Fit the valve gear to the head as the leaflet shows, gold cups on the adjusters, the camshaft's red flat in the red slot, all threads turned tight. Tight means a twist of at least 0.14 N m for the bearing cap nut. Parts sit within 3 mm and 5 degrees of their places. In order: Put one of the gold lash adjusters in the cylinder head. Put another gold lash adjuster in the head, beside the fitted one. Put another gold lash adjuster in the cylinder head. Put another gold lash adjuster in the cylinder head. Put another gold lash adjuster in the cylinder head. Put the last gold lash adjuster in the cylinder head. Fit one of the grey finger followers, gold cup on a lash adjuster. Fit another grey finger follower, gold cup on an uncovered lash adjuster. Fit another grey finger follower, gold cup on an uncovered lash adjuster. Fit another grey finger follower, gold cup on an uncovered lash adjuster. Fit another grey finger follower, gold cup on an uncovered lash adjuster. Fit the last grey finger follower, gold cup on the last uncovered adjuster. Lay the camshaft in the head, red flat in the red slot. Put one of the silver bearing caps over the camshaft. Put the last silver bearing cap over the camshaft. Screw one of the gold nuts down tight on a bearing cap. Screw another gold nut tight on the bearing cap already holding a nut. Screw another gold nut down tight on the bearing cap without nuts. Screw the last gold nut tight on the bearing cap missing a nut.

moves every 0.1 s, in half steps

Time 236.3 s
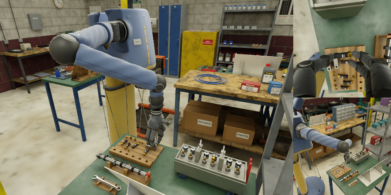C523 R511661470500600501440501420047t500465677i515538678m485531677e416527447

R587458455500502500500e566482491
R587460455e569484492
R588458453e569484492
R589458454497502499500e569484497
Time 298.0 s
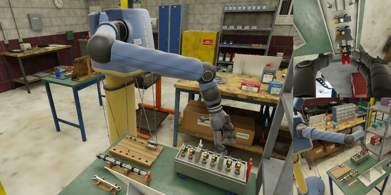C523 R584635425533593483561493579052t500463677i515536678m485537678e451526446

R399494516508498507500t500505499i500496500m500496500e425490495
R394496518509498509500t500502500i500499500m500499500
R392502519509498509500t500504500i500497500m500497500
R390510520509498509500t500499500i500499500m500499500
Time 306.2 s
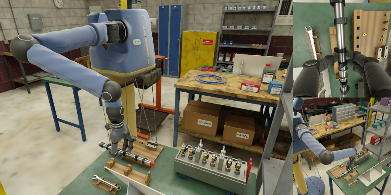C523 R467657443506599512557487581018t500480676i515517678m485523678e367528463

R585454494
R592458495
R594460494e576492465
R591462496e576488469
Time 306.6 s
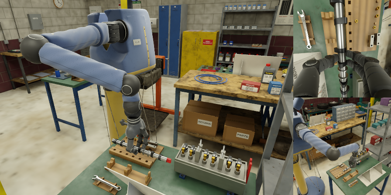C523 R487650441505599513557487581018t500480676i515517678m485523678e382527456

R592460495497500499500e575490472
R592462495e577492476
R591462493499500498500
R592460495
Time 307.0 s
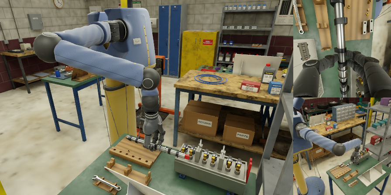C523 R507644439506599512557487581018t500480676i515517678m485523678e400525450

R592462495499500498500
R594458494e582486482
R591460496
R591460496
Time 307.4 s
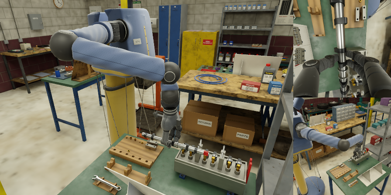C523 R528638438506599512557486581018t500480676i515517678m485523678e418523447

R592460495
R592462495497500499500e590476494
R592464495
R594464494
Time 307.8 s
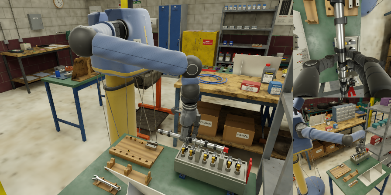C523 R548633436506599512557487581018t500480676i515517678m485523678e437519445

R592468495
R592470495e594474507
R588474495e591474511
R573480497
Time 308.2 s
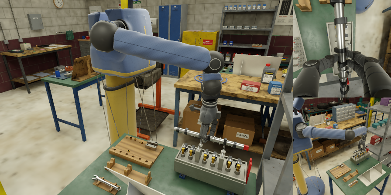C523 R568629434507599512557486581018t500480676i515517678m485523678e457515447

R555494499499500498500
R535504499
R518516501
R507522501
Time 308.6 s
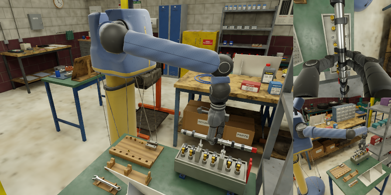C523 R575634434507599512557486581018t500480676i515517678m485523678e466517449

R503524503497500499500
R500524504
R498524505
R499516503
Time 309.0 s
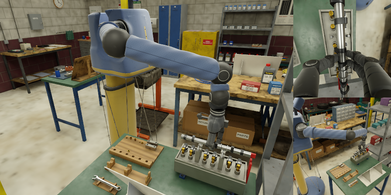C523 R575641434507599511557487581018t500480676i515517678m485523678e468521449

R499510503
R499500503
hold
R499488503
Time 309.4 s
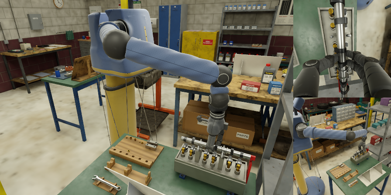C523 R575643434507599511557487581018t500480676i515517678m485523678e468523449

hold
hold
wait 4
R498486505
hold
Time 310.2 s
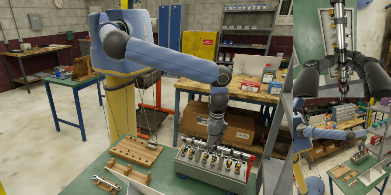C523 R575643434507599511557487581018t500480676i515517678m485523678e468523449

hold
hold
R498494505501500502500
R499500507500498504500
R499504507e522502505
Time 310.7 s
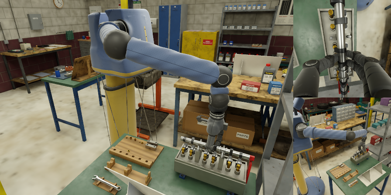C523 R575644434506599512557487581018t500480676i515517678m485523678e470523450

R500504504
R499504503
R499504503
R499502503
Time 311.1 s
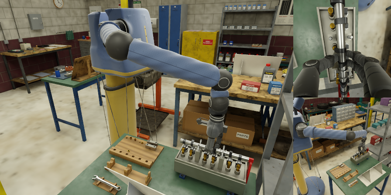C523 R575648435505599512556488582018t500480676i515517678m485523678e471524450

R499500503
R500500504
R500500504
hold
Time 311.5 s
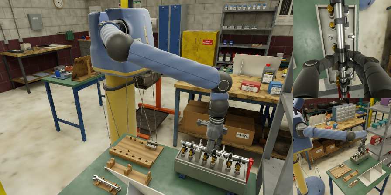C523 R575650434505599511556488582018t500480676i515517678m485523678e471526450

hold
hold
R500480504
R500470504
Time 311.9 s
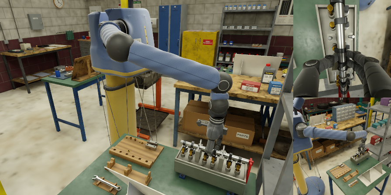C523 R575649435505599512556488582018t500480676i515517678m485523678e471526450

R498462505
R497460503
R499462503
R499466503
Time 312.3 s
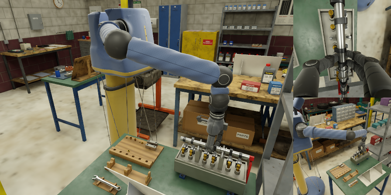C523 R575644435505599511556488582018t500480676i515517678m485523678e470523450

R501476502
hold
R500488504
hold
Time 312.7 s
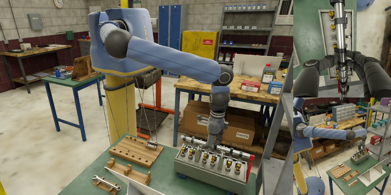C523 R575643435505599512556488582018t500480676i515517678m485523678e470522450

hold
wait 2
R499496503
R500504500498498501500
R500506500
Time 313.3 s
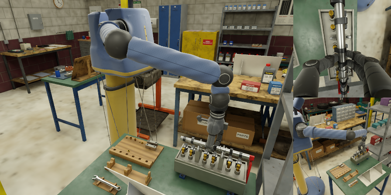C523 R575644434505599511556488582018t500480676i515517678m485523678e470523450

R501504502
R499504503
R499506503
R499504503e512504503
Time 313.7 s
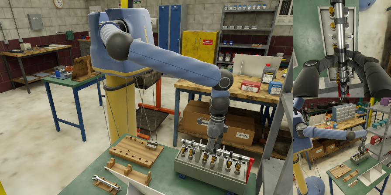C523 R575648434505599511556488582018t500480676i515517678m485523678e471525450

R500502504
R500498504
R499498503
R499496503
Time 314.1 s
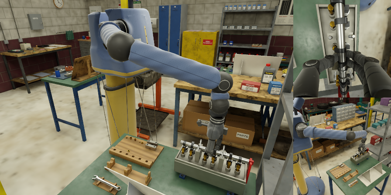C523 R575650434505599511556488582018t500480676i515517678m485523678e472525450

hold
hold
R499498503t500512495i500491496m500491497
Rt500499500i500499500m500499500
Rt500498500i500501500m500501500
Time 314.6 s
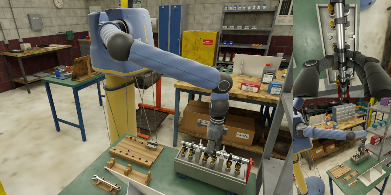C523 R575650434505599511556488582020t500478676i515518678m485523678e472526450

Rt500498500i500503500m500503500
Rt500497500i500504500m500504500
Rt500492500i500511500m500508500
Rt500489500i500513500m500509500
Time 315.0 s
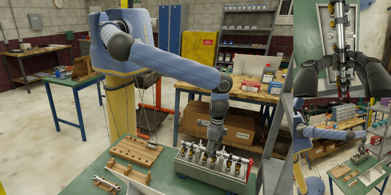C523 R575651434505599511556488582032t500472676i515524678m485529678e472526450

Rt500492500m500505500
hold
hold
hold
hold
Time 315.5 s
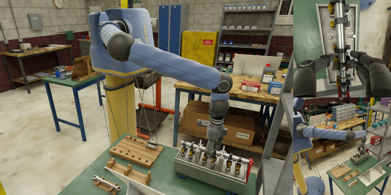C523 R575651434505599511556488582044t500467676i515533678m485533678e472526450

R498482505
R498466505
R498440505
R494422507500504500500
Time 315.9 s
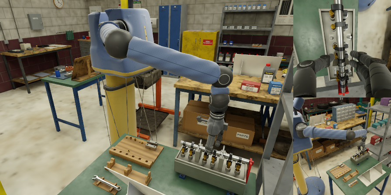C523 R575642434505599511556488582044t500467676i515533678m485533678e470523450

R484420514501510502500
R471436524500518504500t500495500i500504500m500504500e473462495
R452462535500530504500t500487500i500513500m500513500e457466493
R436486547501540506500t500486500i500514500m500513500e446472492
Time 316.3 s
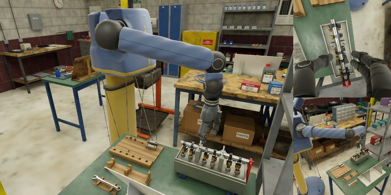C523 R567631440505599509570490571058t500459676i515539678m485539678e462514448

R419502557501550506500m500510500e430490491
R411506565501556506500i500505500e423506491
R406512568501558506500e417520492
R406512568501558506500e416524495
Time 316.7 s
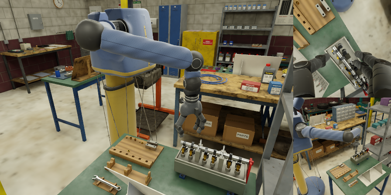C523 R547633453504600506593494536072t500452676i515546678m485546678e444513446

R408520567501558506500e420526497
R411530565501558506500e427528499
R414540562500556504500e433528502
R418550560498552505500
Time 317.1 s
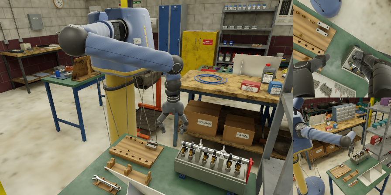C523 R528641466503600504600498494072t500452676i515546678m485546678e427518446

R418560560498550505500
R420556557499550503500
R420558557499550503500
R424556555499548503500e453530508
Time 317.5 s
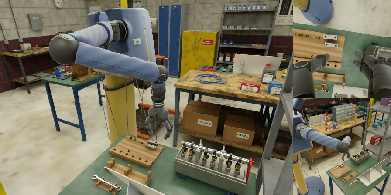C523 R510654478501600501590500457072t500452676i515546678m485546678e416527447

R436554547498540501500
R451552536498530501500
R471556524500518500500e484540508
R486560513501508502500
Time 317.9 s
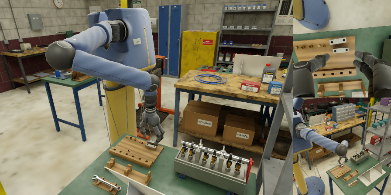C523 R501667484500600501580500440072t500452676i515546678m485546678e411533448

R494550505500504500500
R499534503
R499514503
hold
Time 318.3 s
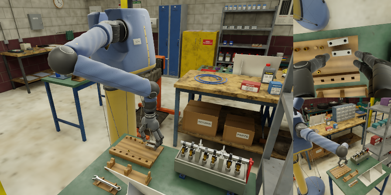C523 R501674484500600501579500439072t500452676i515546678m485546678e411538448

hold
hold
R502498504
hold
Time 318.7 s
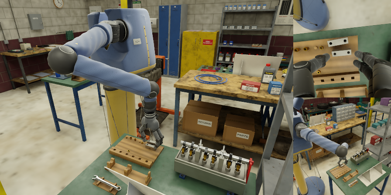C523 R501674484501600501580500439072t500452676i515546678m485546678e411538448

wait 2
R499496503
hold
R498498501
hold
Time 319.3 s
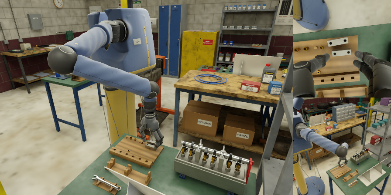C523 R501674484501600500580500439072t500452676i515546678m485546678e411538448

hold
hold
R499504503501500502500
R496510502
R496520502
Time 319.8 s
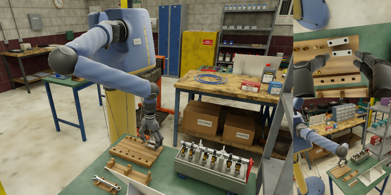C523 R500676483500600501579501439072t500452676i515546678m485546678e412539448

R496524502
R499522503
R502516504
R500508504
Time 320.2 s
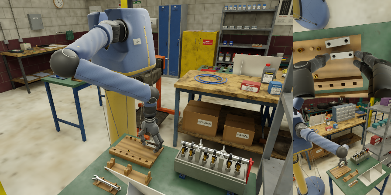C523 R500681484500600501580501439072t500452676i515546678m485546678e413541449

hold
hold
Rt500504500i500496500m500496500
Rt500505500i500495500m500495500
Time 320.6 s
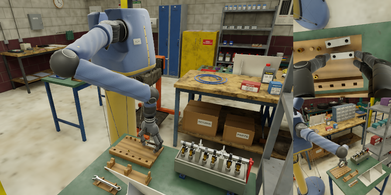C523 R500681484500600501580501439069t500453676i515545678m485545678e413542449

Rm500495500
Rt500505500i500495500m500495500
Rt500501500i500499500m500499500
Rt500504500i500497500m500498500
Rt500507499i500494499m500496499
R501498502
Rt500508499i500492499m500495499
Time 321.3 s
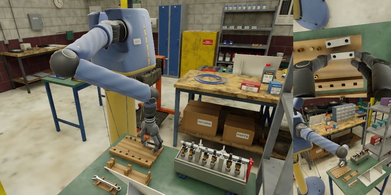C523 R500681484500600501580501439060t500458676i515543678m485537677e413542449

Rt500508499i500491499m500496500
Rm500497500
Ri500490499
hold
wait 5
